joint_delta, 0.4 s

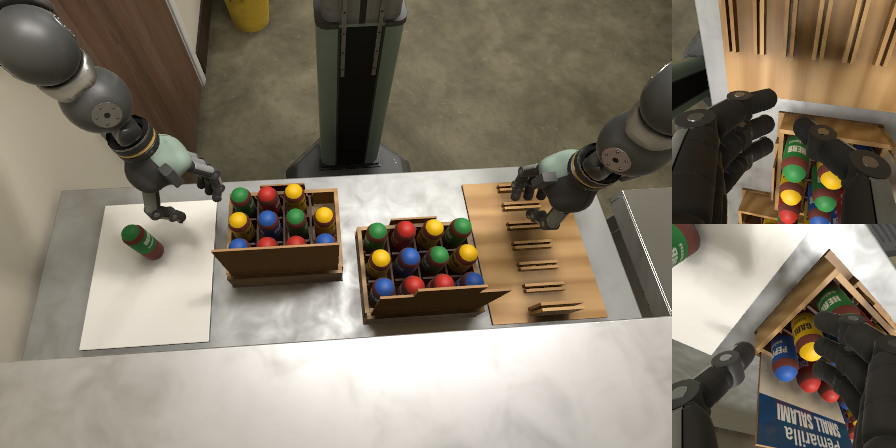R joints 80 74 -99 111 -62 -5 -8, 453 -355 171, 10 18 -98, -69 72 6, 48, tips 0 -33 145, 23 32 147, 0 32 147, -23 32 146. L joints 95 36 -118 94 -69 10 -34, 500 229 171, -16 0 -99, 99 -2 -16, 15, tips 0 17 145, 23 -15 146, 0 -15 146, -23 -15 146. Torso joints 924. Base. Camera 767 -141 769, -39 4 -92, 8 100 1

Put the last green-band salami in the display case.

R507536485370515571349501t500500500i500499500m500500500r500500500 L501500500500499500500501t500500500i500500500m500500500r500500500 B500500500
